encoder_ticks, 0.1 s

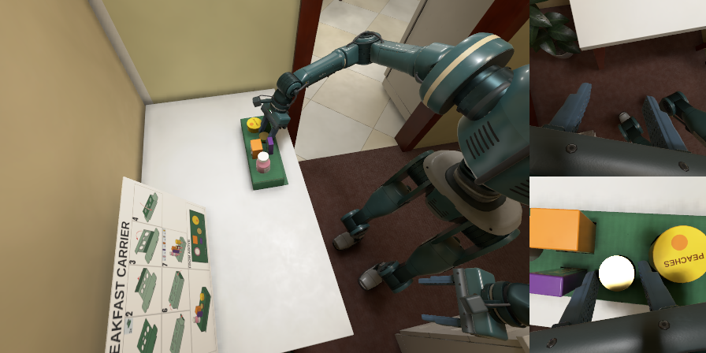R joints -21 68 13 99 -113 62 5, 410 -517 78, 39 1 -92, -1 -100 -1, 48. L joints 73 61 -78 139 -112 74 38, 364 144 198, 31 -28 -91, -65 -76 1, 62. Torso joints 438. Base. Camera 703 5 791, -25 -44 -86, -88 47 1
1813,2827,2197,3176,766,2753,2106,48,2883,2737,1156,3625,775,2892,2482,62,438,0,0,2048

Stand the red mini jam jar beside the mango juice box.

1751,2838,2309,3219,791,2808,2110,48,2883,2737,1156,3625,775,2892,2482,62,438,0,0,2048
